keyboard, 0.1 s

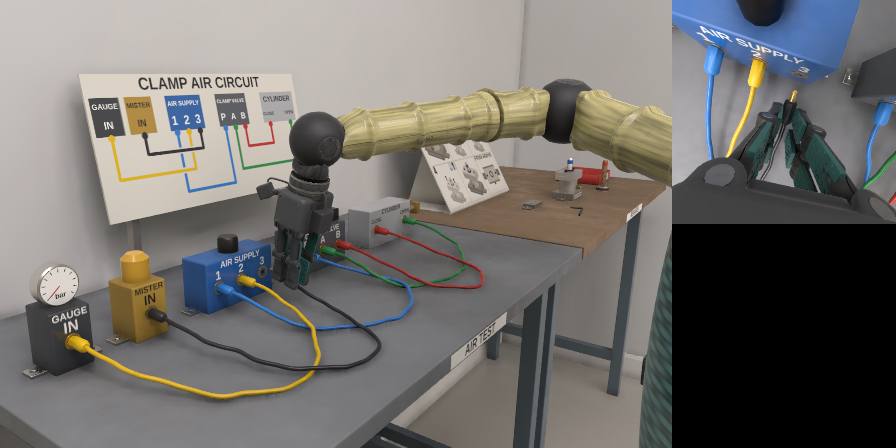R -75 323 947, -20 97 15, 60 1 80, 15. Camera 377, 0 25 97, 100 0 0

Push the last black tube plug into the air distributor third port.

> a2 r1 w3 k2 l3 x15
